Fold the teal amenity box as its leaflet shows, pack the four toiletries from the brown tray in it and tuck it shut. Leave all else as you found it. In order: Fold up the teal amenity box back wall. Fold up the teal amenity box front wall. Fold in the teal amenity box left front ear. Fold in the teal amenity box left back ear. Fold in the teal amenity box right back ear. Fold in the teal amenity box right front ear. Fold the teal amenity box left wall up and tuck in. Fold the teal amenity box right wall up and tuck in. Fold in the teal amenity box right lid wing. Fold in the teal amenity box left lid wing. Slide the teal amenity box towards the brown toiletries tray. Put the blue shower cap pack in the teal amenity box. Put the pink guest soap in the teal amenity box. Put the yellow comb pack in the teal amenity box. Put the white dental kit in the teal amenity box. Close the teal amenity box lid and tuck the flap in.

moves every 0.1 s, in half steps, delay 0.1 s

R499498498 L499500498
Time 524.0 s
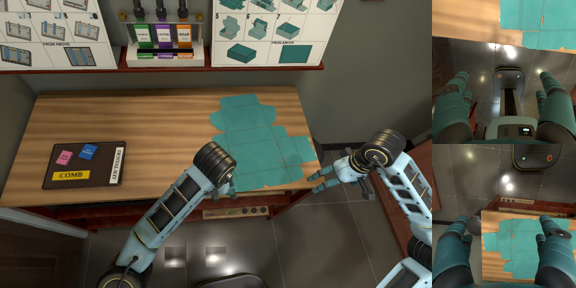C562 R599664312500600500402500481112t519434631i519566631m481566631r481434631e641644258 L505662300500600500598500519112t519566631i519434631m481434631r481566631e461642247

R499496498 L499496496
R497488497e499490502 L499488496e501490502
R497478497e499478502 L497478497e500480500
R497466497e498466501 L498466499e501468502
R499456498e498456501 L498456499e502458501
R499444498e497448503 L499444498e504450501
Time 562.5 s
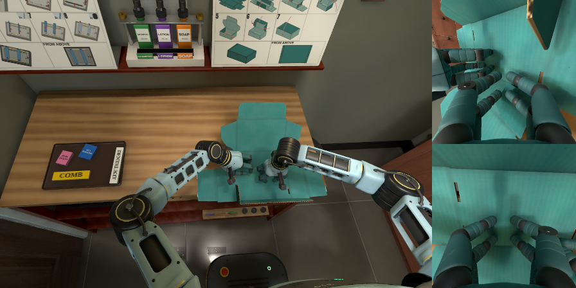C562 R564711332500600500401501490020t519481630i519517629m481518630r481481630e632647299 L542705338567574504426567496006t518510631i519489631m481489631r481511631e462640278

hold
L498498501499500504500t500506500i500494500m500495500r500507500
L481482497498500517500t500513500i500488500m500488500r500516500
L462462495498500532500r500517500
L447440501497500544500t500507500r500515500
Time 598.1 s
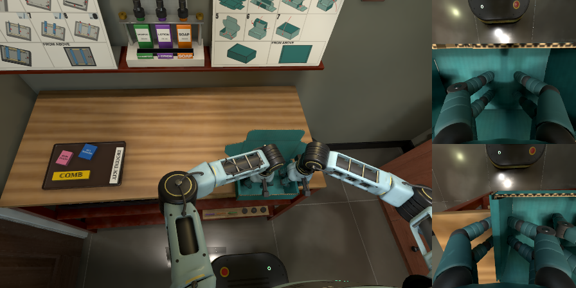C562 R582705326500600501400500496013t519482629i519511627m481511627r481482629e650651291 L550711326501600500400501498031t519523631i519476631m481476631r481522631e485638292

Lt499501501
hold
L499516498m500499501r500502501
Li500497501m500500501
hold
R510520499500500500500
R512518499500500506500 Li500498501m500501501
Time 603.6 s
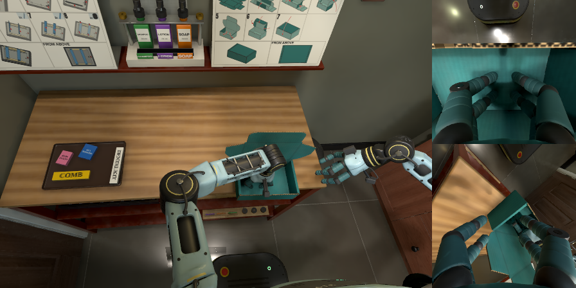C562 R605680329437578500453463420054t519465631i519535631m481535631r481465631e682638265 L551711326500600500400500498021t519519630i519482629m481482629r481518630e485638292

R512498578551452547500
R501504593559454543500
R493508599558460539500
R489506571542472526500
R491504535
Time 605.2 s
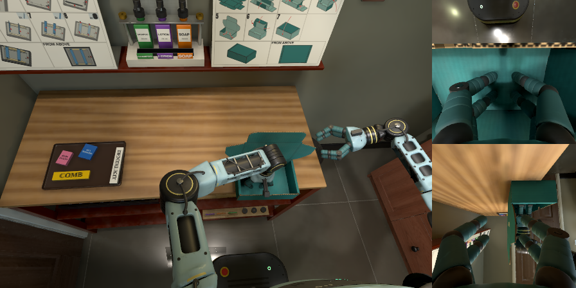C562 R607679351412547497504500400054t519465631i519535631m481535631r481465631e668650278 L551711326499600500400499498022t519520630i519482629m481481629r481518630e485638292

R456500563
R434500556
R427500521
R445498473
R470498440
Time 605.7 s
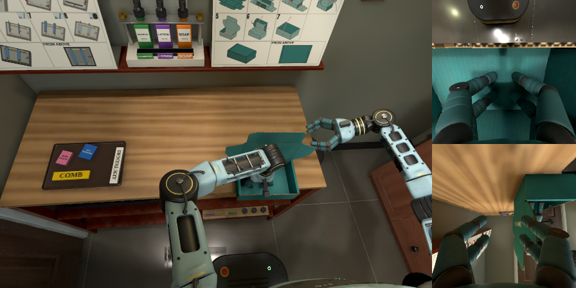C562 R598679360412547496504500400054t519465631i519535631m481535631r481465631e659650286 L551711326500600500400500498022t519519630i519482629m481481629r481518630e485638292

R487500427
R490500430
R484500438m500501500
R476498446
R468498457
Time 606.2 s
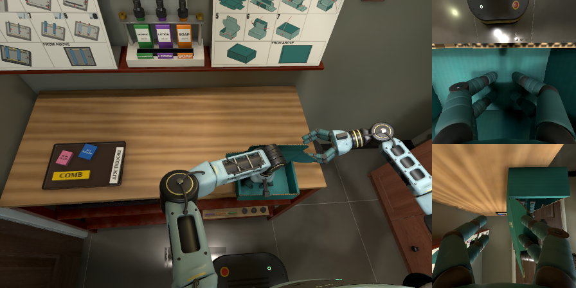C562 R593679346412547497503500400054t519465631i519535631m481531631r481465631e668652276 L551711326499600500400499498022t519520630i519482629m481481629r481518630e485638292

R460500467m500508501
R455500477m500510501
R451500486m500505501
R451500494t500505499i500492499m500494499r500508499
R454500499t500512498i500482497m500478496r500518497
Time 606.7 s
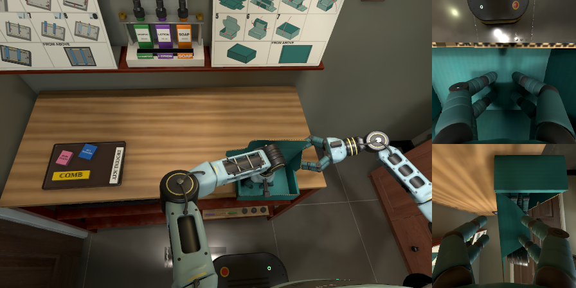C562 R585679339412547497504500400054t519465631i519535631m481534631r481465631e668653274 L551711326500600500400500498023t519520630i519481629m481481629r481518630e485638292

R462500504t500522494i500468490m500465488r500532490
R467500507t500524492i500466487m500464485r500534486
R470500506t500496502i500508503m500510503r500494502
R476498502t500490505i500517507m500518507r500486506
R477498500t500487505i500520508m500522507r500481507
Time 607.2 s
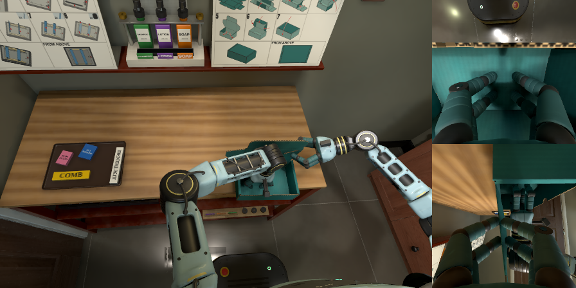C562 R578679341412547497504500400004t519485627i519505623m481509625r481489625e665655277 L551711326499600500400499498023t519520630i519481629m481481629r481518630e485638292

R484500502t500497501i500506503m500508503r500493503
R489500505t500506499i500492499m500490498r500509499
R489500505t500508498i500490498m500486497r500512497
R489500505
R490500503t500505499i500493498m500489497r500509497
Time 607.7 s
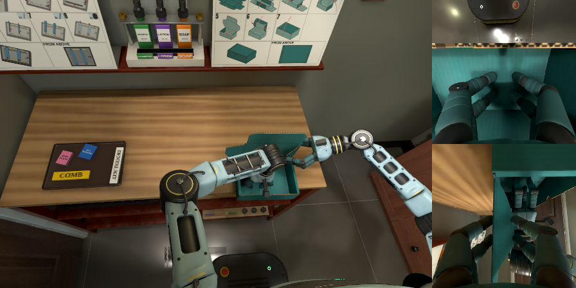C562 R574679341412547497504500400021t519479630i519517630m481521631r481480631e663655278 L551711326500600500400500498023t519520630i519481629m481481629r481518630e485638292

R491500504t500505499i500494498m500490497r500509497
R493500504t500505499i500493498m500490497r500509498
R493500504t500506499i500493498m500490497r500509498
R492500502t500506499i500493498m500490497r500510497
Rt500506498i500492497m500490496r500510496
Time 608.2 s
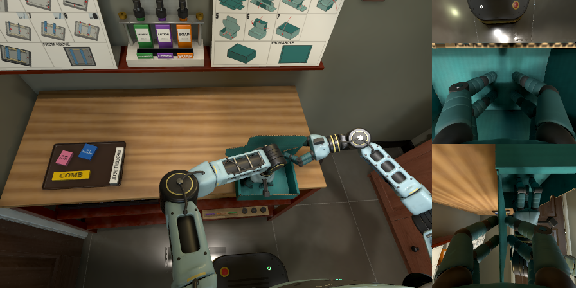C562 R573679342412547497504500400005t519486629i519508627m481511629r481488628e662655279 L551711326500600500400500498023t519520630i519481629m481481629r481518630e485638292

R492500502t500506498i500491497m500488495r500511496
Ri500490496m500487495r500512495
Rt500507497i500489495m500486494r500513494
Ri500488494m500485493r500515493
Rt500508497i500487494r500516493
Rt500509496i500486493m500483492r500517492
Rt500510496i500485492m500482491r500518491
Ri500484491m500481490r500519490
Rt500508497i500487494m500485493r500515493
R496500499t500503499i500496498m500495498r500505498
R499500496t500499500i500501500m500501500r500499500
R504500491t500497500i500503500m500503500r500497500
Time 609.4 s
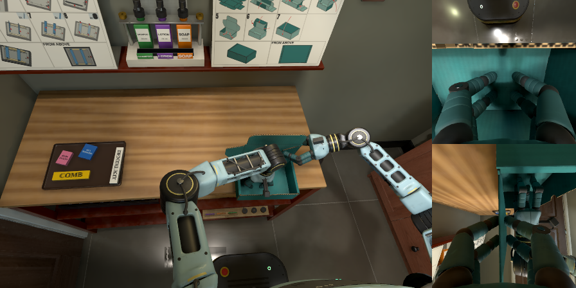C562 R573679343412547497504500400003t519488629i519507628m481510629r481489629e662655280 L551711326499600500400499497023t519520630i519481629m481481629r481518630e485638292

R512500484t500499500i500501500m500501500r500499500
R524500479t500499500i500502500m500502500r500499500
R537500482t500495500i500509501m500507500r500495500
R556498500t500491500i500513502m500511501r500490501
R574500522t500492501i500512503m500511501r500489502
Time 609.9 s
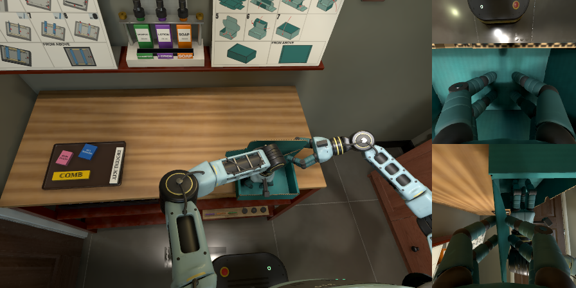C562 R576679340412547497504500400013t519481630i519511628m481516630r481484629e665655277 L551711326500600500400500498023t519520630i519481629m481481630r481518630e485638292

R586500527t500489501i500512502m500513501r500486501
R586500513497502497500t500497501i500504501m500503501r500497501 L497512497
R572500467478518481500t500506499i500493498m500490498r500510498 L499506498
R554500422459536463500t500504500i500499500m500496500r500504500 L501496498r500504501
R536502398446548450500i500498500m500497500r500502500 L497474495t500503501i500496501m500497501r500504501
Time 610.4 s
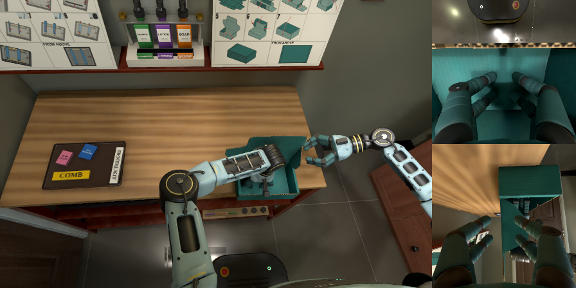C562 R594679341413550498500496400033t519473631i519522630m481525631r481475631e672650272 L551711326500600500400500498023t519520630i519481629m481481629r481518630e485638292

R525502396443552447500t500512497i500484495m500483495r500517495 L489448490499498498500t500505501i500494501m500494501r500507501
R515504414443556447500t500500501i500501500m500500501r500500501 L484414488t500506501i500493501m500493501r500507501
R505506431447560448500t500499501i500505501m500504501r500497501 L478396487500498500500t500506500i500493500m500493500r500507500
R490508447454566450500 L453402487504500501500t500510500i500490500m500490500r500511500e450448490
R474510455462574450500 L427422488506498500500
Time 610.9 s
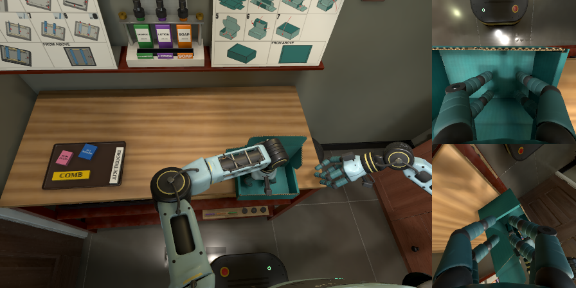C562 R600681321442582501448465422026t519478631i519519630m481520631r481480630e683636263 L548696324500600500400500497040t519528631i519472631m481472631r481528631e478631291

R453512461469578450500i500503501 L403448486504488493500m500494500r500506500
R435512463472580449500 L393466486497476482500
R421514467475580451500 L398480489492458469500
R412518473477576452500 L411488490485444458500
R398522487484556461500 L424492493481434451500
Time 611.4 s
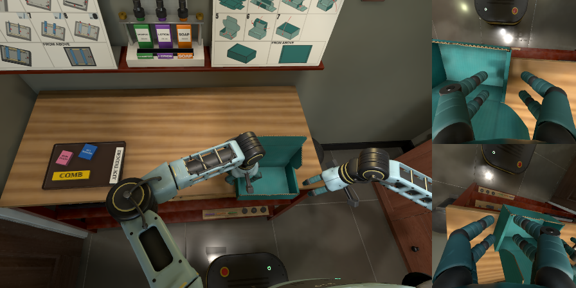C562 R591684313475597503408477470030t519477631i519523631m481523631r481477631e673643277 L530686322510600502402510484053t519535631i519466631m481465631r481535631e460628281

R386526505492532469500 L433492495479432450500
R385536528498512478500 L440488501474434449500
R403550548500504485500 L445484510470438448500
R443576560502500491500 L449478526465442445500
R485598562 L453474541461444444500
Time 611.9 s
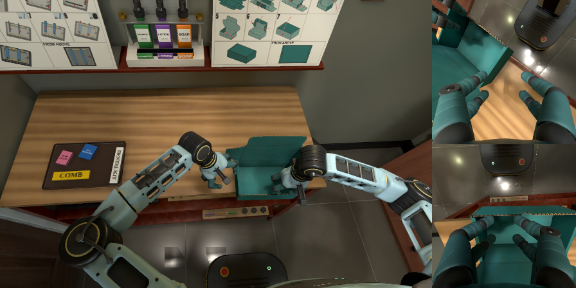C562 R567693318500600499400500497030t519477631i519523631m481523631r481477631e638650296 L515683323550586499437536432054t519535631i519466631m481465631r481535631e444630259

R506596546 L460476552459446445500e501514496
R509578527 L470484559458450443500e509516512
R507556511 L478494566456456441500e526532535
R503540503 L484502572453464438500
R504522501 L494506580450470436500
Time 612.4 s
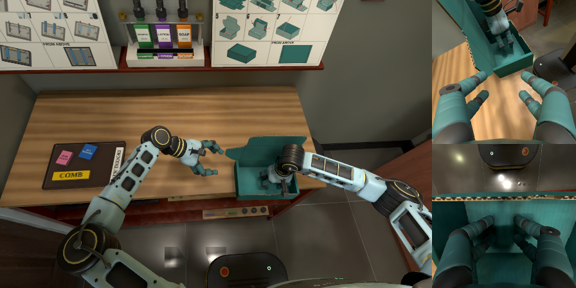C562 R566710325501600500400501496030t519477631i519523631m481523631r481477631e636654295 L508679334580560501480528406054t519535631i519466631m481465631r481535631e445633260

L503510582451472438500e586572577
R504516501 L507510560466480457500e568554557
Le538534527
Rm500501501
hold
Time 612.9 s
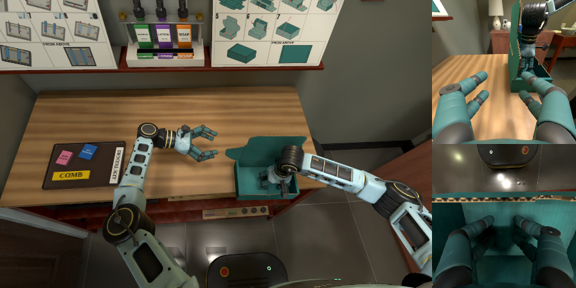C562 R566711325500600500400500496030t519477631i519523631m481522631r481477631e636654294 L507679349596526503503501400054t519535631i519466631m481465631r481535631e459645273

Ri500501501 L504500501500500500500
Rm500502501r500499500
hold
Rr500499501
Rt500501500i500502501
L512500513
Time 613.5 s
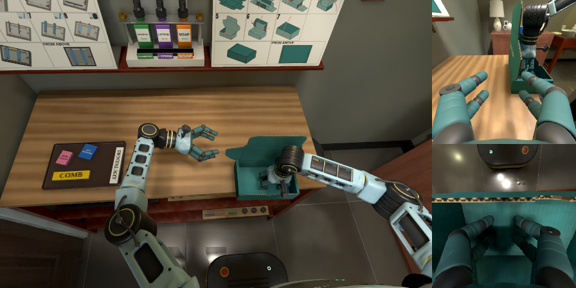C562 R566711325500600500400500496030t519477631i519522631m481522631r481477631e636654294 L507679349597526504504500400054t519535631i519466631m481465631r481535631e459645273

L529500540501496502500
Rm500503502 L549500547e547510539
Rt500501501i500502502 L566498532500500500500e544518526
L562500500
L545500466
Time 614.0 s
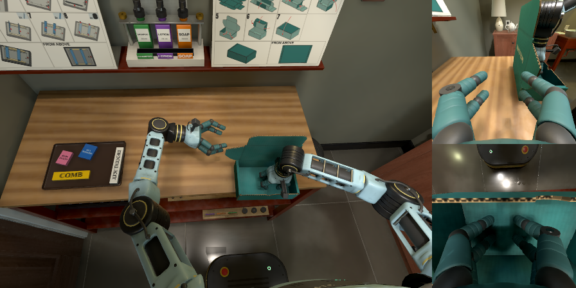C562 R566710325500600500400500496030t519477631i519523631m481522631r481477631e636654294 L516679355596526504504500400054t519535631i519466631m481465631r481535631e466647278

Ri500502501m500503501 L524500442
L518500433
L521500439
Rm500504501r500498500 L530500447
Rt500501500i500503501 L535498460
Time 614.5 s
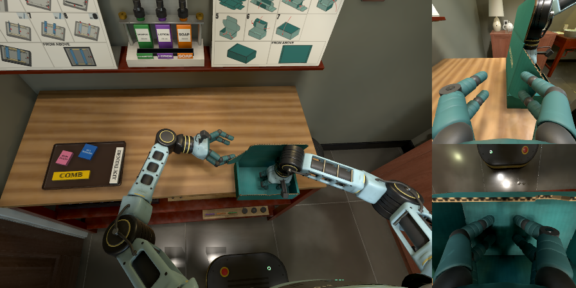C562 R566710325500600500400500496030t519477632i519523631m481522631r481477631e636654294 L522679343596526505505501400052t519534631i519466631m481465631r481533631e457650268

L540498471r500502500
L545498482t500504500
Rt499501499r500499500 L547500492t500505500
L548500500t500499500i500503500m500503500r500497500
Ri500503501m500505501r500501500 L545500507t500492500i500510499m500510499r500489499
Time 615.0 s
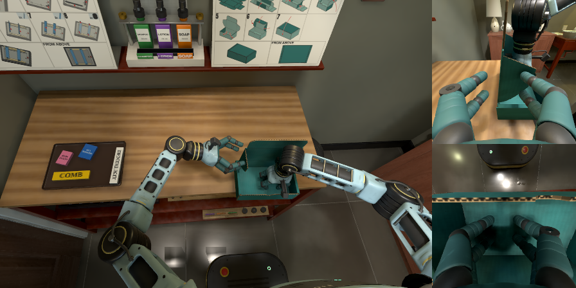C562 R566711325500600500400500496029t518478631i519522631m481522631r481476631e636654294 L532679338597526504504501400052t518534631i519466631m481465631r481535631e456652264

Rr500501500 L540500512t500483497i500523495m500523495r500477495
Rt501499500 L533502514t500474492i500537486m500537486r500463486
Ri500504501 L527502516t500482494i500525491m500525491r500475491e513498519
Rt501499501m500505501 L524500512t500508503i500487504m500488504r500513504
L518498508t500514506i500478509m500481508r500520508
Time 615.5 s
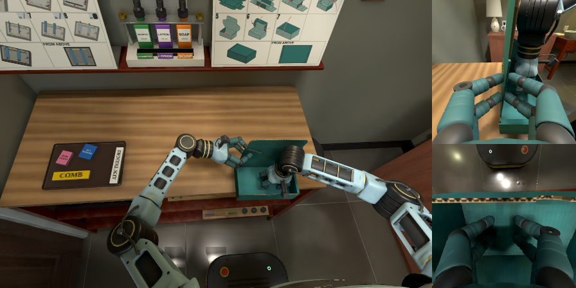C562 R566711326500600500400500496029t519477631i519523631m481522631r481476631e636654294 L538679341597526504504501400007t518514627i519492625m481489625r481509625e459653268

Rm500506501r500502501 L518500506t500515506i500476508m500479508r500521507
L512500507t500503502i500497502m500498502r500503502
L510500508t500493498i500512497m500511497r500489497
Rr500501500 L508500508t500490497m500514496r500487497
Rt500498500 L508500506i500510497
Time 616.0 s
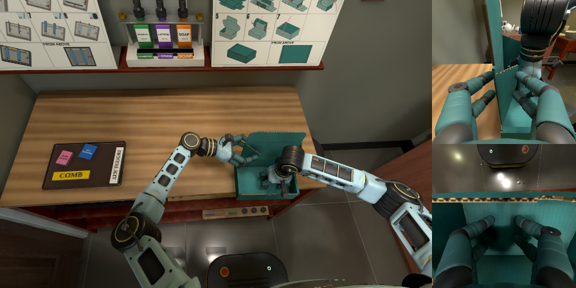C562 R566711326500600501400500496029t519478631i519523631m481524631r481477631e636654294 L541679342597526504504501400024t518522631i519482630m481482630r481518630e461653270

L508500506t500495499i500507498m500506498r500493498
Rt500497500 L506500507t500495499i500507498m500505499r500492498
L506500507t500495499i500507498m500506499r500491498
Rt500498501m500504501 L506500507t500495499i500508498m500507498r500490497
L505500505t500495499i500508498m500507498r500490497
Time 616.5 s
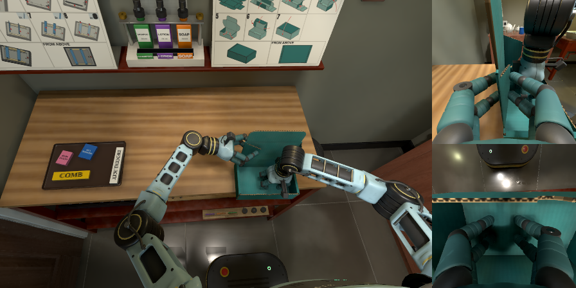C562 R566711326500600501400500496031t519476631i519523631m481524631r481477631e636654294 L542679344597526504504500400010t518515629i519489628m481490628r481513629e462653271

Rt500502500i500497500m500497500r500505499 L505500505t500494499i500509498m500507498r500489496
Rt500506499i500491498m500491498r500510498 Lt500494498i500509496m500507497r500487495
Rt500509497i500487496m500487496r500514496 Li500510496m500508497r500486494
Rt500508498i500489497m500489497r500509497 Lt500494498i500512495m500509496r500485494
Rt500506499i500496499m500496499r500501499 Lt500493497i500513494m500511495r500484493
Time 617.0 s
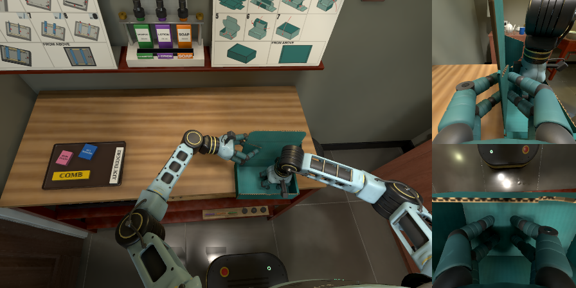C562 R567711326501600500400501496017t519480629i519513628m481514628r481488628e636654294 L543679344597526504504500400005t518512629i519491628m481492628r481511629e463653272

Rt500501501i500503501m500502501r500496501 Lt500492497i500514493m500512494r500483492
Rt500499501i500505502m500505502r500494502 Li500515492m500514493
Ri500506502m500506502r500494502 Lt500491496i500516492m500515493r500481491
Rt500498502i500506502m500506502r500495502 Lt500490496i500517491m500516492r500480490
Ri500507502m500507502r500494502 L500498500t500495498i500509496m500508496r500490496
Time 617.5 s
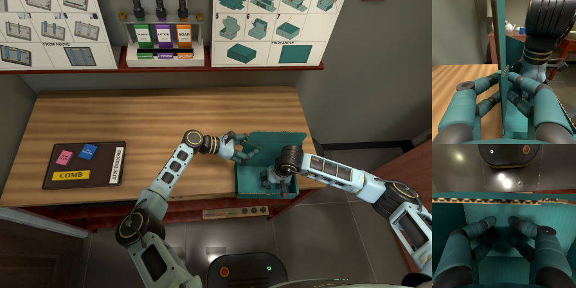C562 R567711326501600500400501496019t519480629i519515629m481515629r481484629e636654294 L543679344597526504504500400004t518512629i519492628m481492628r481511629e463653272

Lt500501500i500499500m500499500r500501500
Rt500498501 L495500495t500502500i500498500m500498500r500502500
Rm500505502 L491500488t500502500i500498500m500498500r500502500
Ri500505502r500496501 L483500482
L474500478t500502500i500498500m500498500r500503500
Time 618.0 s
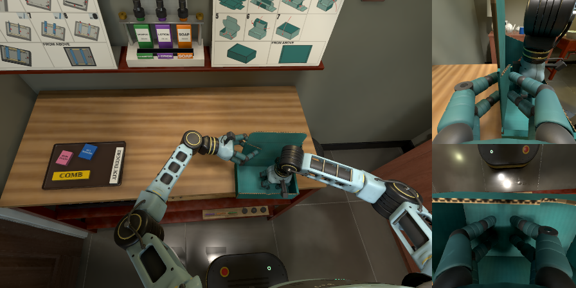C562 R566711326501600500400501496021t519480630i519517629m481517629r481483630e636654295 L542679343596526504504501400011t518515629i519488629m481488629r481514630e462653271

R501510498 L455500485t500508501i500490501m500491501r500508501
R499504496r500496501 L433500503t500511501i500487501m500488501r500509501
R499488498r500496501 L414500510t500514501i500485501m500485501r500511501
R500464500t500497501i500506501m500506501r500496501 L409500501t500509501i500491501m500490501
R502438493504500501500i500504501m500504501 L420498488506508515500t500510501i500489501m500488501r500513501e477472490
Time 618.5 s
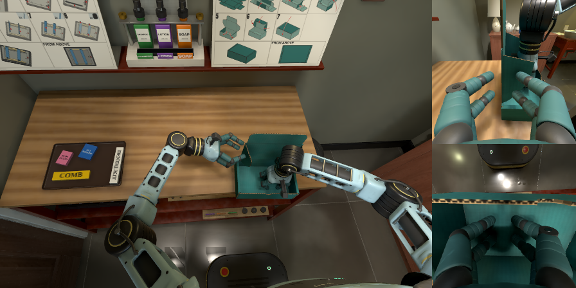C562 R566710326501600500400501496026t518478631i519520631m481520631r481479630e636654295 L528679343596526504504501400038t518529631i519474630m481474630r481524631e458652267

R504422476509500502500 L442498482519518541500t500509500i500488500m500489500r500514500e475450507
R506420461517500502500t500502499i500496499m500496499r500503499 L459498486529528565500i500490500m500491500e480438520
R511422454525500502500t500508497i500487496m500487496r500512496 L465500491533534578500e487438522
R529436459527500501500t500504500i500494499m500494499r500506499 L464502495536536582500r500503500
R556456475525500500500t500508498i500487496m500487496r500513496 L459504494536536584500
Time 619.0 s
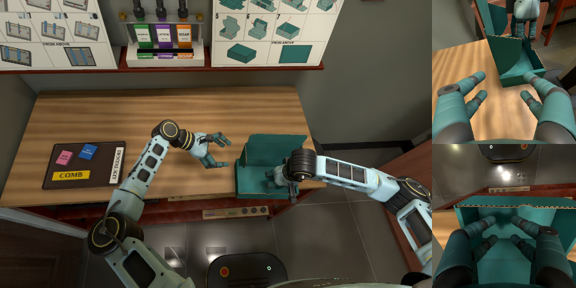C562 R567693320499599512400500496018t518482629i519516629m481516629r481484629e640650295 L515680340580560497484516403061t518539631i519462631m481462631r481538631e452642267

R578476490519500501500t500497502i500506502m500506502r500494502 L455506493536536584500
R591488501515500500500 L453508494536534584500
R576500507510500499500r500491503 L452510492536534582500
R546516511m500505501 L450512492536536582500
R517530510t500503499i500497499m500496499r500503499 L446514491536536582500
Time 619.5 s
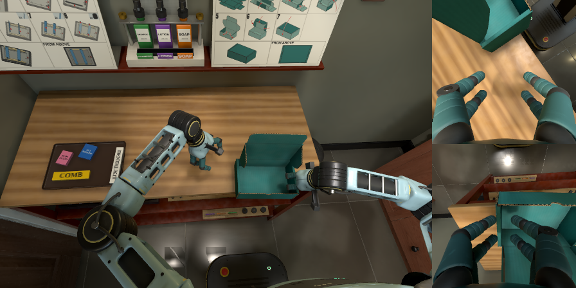C562 R584690319499597526400500496024t518480631i519520631m481520631r481480631e658647289 L502684339523597506443519420062t518539631i519461631m481461631r481539631e450631269

R503542512t500509497i500486496m500486496r500514496 L444518492536536582500
R500546506t500505500i500496500m500496500r500504500e501508496 L440518493533542572500
R501548504i500498501m500498501r500502501 L438518493528554553500
R502542499t500496501i500500502m500500502r500500502 L431520497519570532500e463486445
R499530498i500498501m500498501r500497501 L422526502510582516500
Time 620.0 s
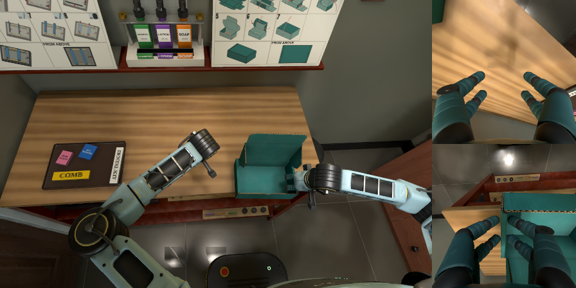C562 R584699321499597525400500496013t518485631i519514630m481513630r481486630e658648288 L489687339484594529416503445062t518539631i519461631m481461631r481539631e448630267

Ri500496501m500496501 L412528510503590505500
R499506498t500505499i500493498m500494498r500507498 L405528516502594501500
R502500499t500517493i500478488m500479488r500525488 L409526517502586499500
R502498499t500526487i500466476m500467476r500538476 L423520516502570499500
R502496499t500526484i500463469m500463469r500541468 L449512511502548499500
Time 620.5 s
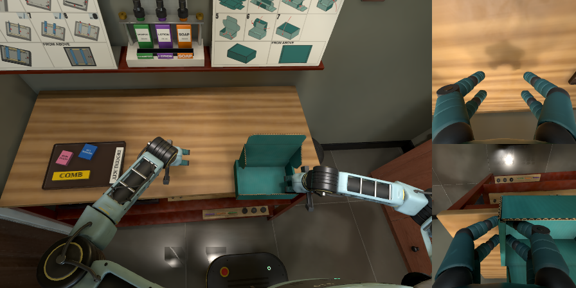C562 R584702321499597526400500496004t518488629i519508630m481508630r481488630e658650287 L470694342503593537400500510062t518539631i519461631m481461631r481539631e441627253

R501496498t500524485i500464470r500540469 L474504505
Rt500524486i500464471 L492500500
Rm500464470
hold
hold
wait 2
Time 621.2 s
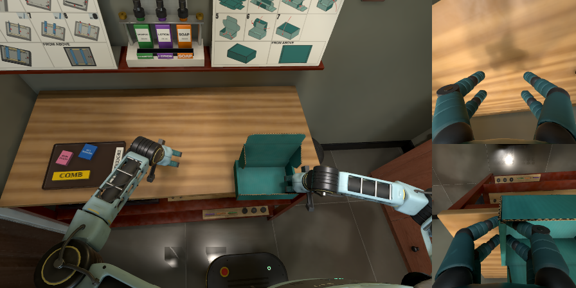C562 R584701321499597526400500496003t518489628i519508629m481508629r481489630e658649287 L465695343509593536403500525062t518539631i519461631m481461631r481539631e440627251

R506498498
hold
hold
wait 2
B501504500
B503513500
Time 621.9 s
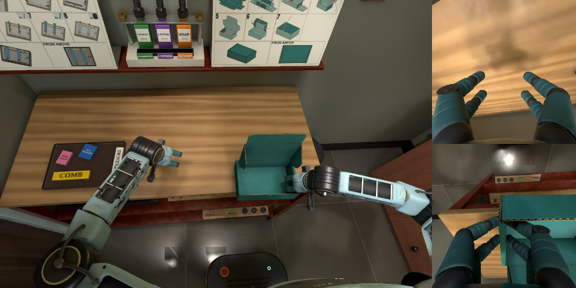C562 R584701321499597526400500496003t518489628i519508629m481508629r481489630e658649287 L465695343509593536403500525062t518539631i519461631m481461631r481539631e440627251

B506523500
B509533501
B512542501
B514550501
L499500498500502500500 B515556501
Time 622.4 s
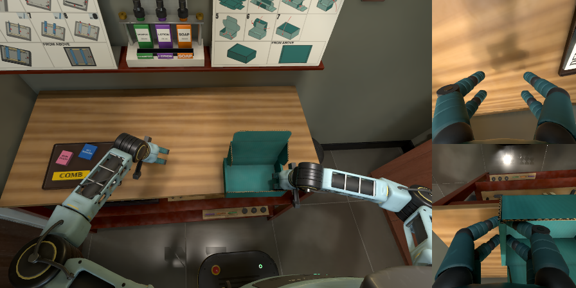C562 R567701325499597526400500496003t518489628i519508629m481508629r481489630e638649291 L448695347509593536403500525062t518539631i519461631m481461631r481539631e420627255

B515560501
R499498496 L499498496 B516561501
B517561501
B516560502
B515556501
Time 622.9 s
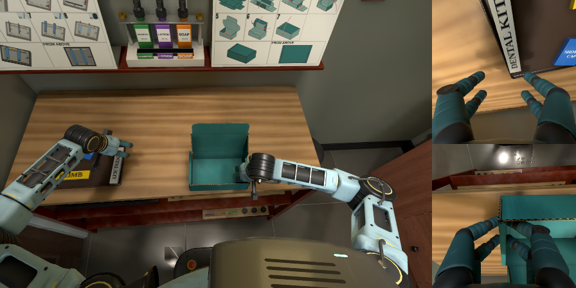C562 R536701330499597526400500496003t518489628i519508629m481508629r481489630e611649296 L417695352509593536403500525062t518539631i519461631m481461631r481539631e393627259

B513551501
B512544501
B509535501
B507525500
B504515500
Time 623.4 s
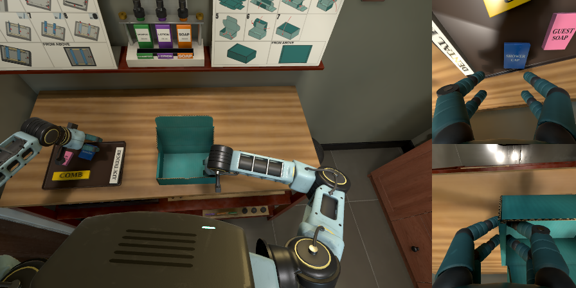C562 R509701335499597526400501495003t518489628i519508629m481508629r481489630e584649301 L390695356509593536403500525062t518539631i519461631m481461631r481539631e366627264

hold
hold
R503500497 L502524499 B500500500
R499502498 L499552504
Rt500523487i500465472m500463469r500539468 L495566505
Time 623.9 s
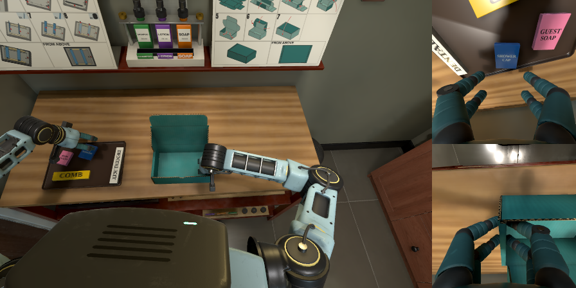C562 R506701336499597526400500495003t518489628i519508629m481508629r481489630e580649302 L387696357509593536403500525062t518539631i519461631m481461631r481539631e362627265

L498558501
L501542498
L503530497
L503518497
R502500499t500518491i500472481m500470479r500532479 L501510498t500495500i500505500m500505500r500495500
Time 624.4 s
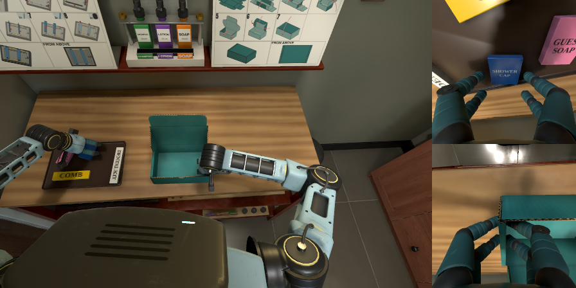C562 R505701336499597526400500495003t518489628i519508629m481508629r481489630e580649302 L386708358509593536403500525062t518539631i519461631m481461631r481539631e364631267

Rt500506498i500489495m500489495r500512495
Rt500499500i500501500m500501500r500499500 Lt500495500m500505500r500495500
Rt500497500i500503500m500503500r500497500 Lt500495500i500505500m500505500r500495500
Lt500495500r500496500
Li500505500
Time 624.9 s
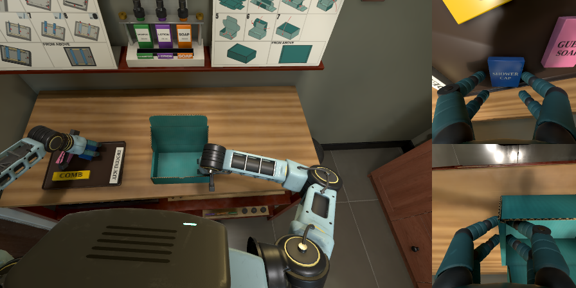C562 R506701336499597526400500495008t518486629i519510630m481510630r481487630e580649302 L386709358509593536403500525056t518535631i519463631m481467631r481534631e364632268

Lt500494499i500511499m500510498r500490498
Lt500481496i500530493m500528492r500472492
R500496500t500497500i500506500m500506500r500496500 L499502498t500471490i500544483m500541481r500459481
R502478501t500494502i500508501m500508501r500495501 L499490498t500478493i500535488m500527488r500473488
R502456501t500496502i500508501m500508501r500495501 L498474499t501486497i500525494m500502500r500498500
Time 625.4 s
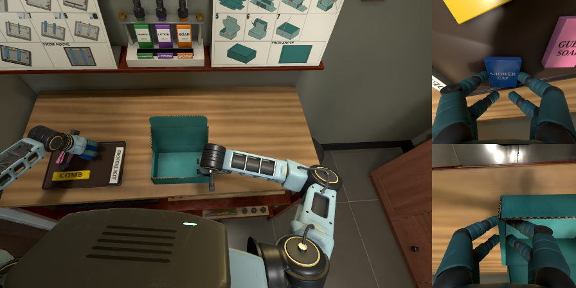C562 R506701336499597526400500495011t518485629i519512629m481512630r481485630e580649302 L386709358509593536403500525043t518528630i519468630m481492625r481508625e364632268

R502436493t500497502r500496501 L499446498t501494499i500515497m500490505r500510505
R508428483498494501500i500502501m500501501r500499500 L501422498t500501501i500504500m500481507r500519507
R537432476484468496500t500504499i500492498m500492498r500509497 L503406497t500503501i500499501m500479506r500522506
R568446476471438491500t500505500i500497500m500497500r500505500 L501404498500502500500
R582462483464416489500i500497501m500496501 L502432499
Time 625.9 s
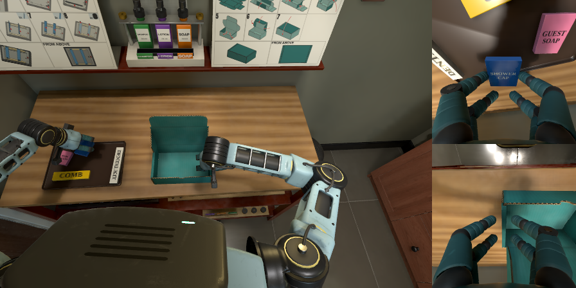C562 R507689334498597523401500489022t518481631i519518630m481518631r481482630e582645303 L386697358509593537403500524047t519531631i519467631m481479630r481521630e362628265

R580476492467408492500t500503500i500498501m500498501r500502501
R574486499482404503500t500504501i500497501m500497501r500503501 L502490499t500498500i500502500m500499500r500499500
R570494507500404516500t500501500i500498500m500498500r500501500 Li500503500m500501500
R564498508511404528500t500511496i500483493m500483493r500516493 Lt500497500m500502500r500497500
R560500509515404533500t500502499i500498499m500498499r500502499 Lt500498500
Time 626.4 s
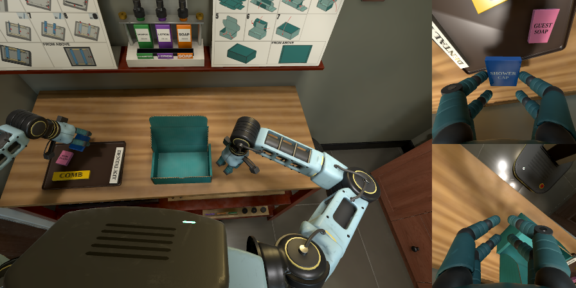C562 R524683332491600503430496428011t518487631i519513631m481513631r481487631e596636294 L386689358509593536403500525048t519531631i519467631m481472631r481528631e362626264

R554500511515404533500t500509496i500488494m500487494r500513494 Lr500499500
R548500510516410531500t500496502i500505502m500504502r500496502
R531500508512438522500t500503499i500494498m500493498r500506498 Lt500499500
R515500502507468511500t500499501i500501502m500500501r500499501 Lm500499500r500501500
Rt500498502i500504503m500504502r500496502
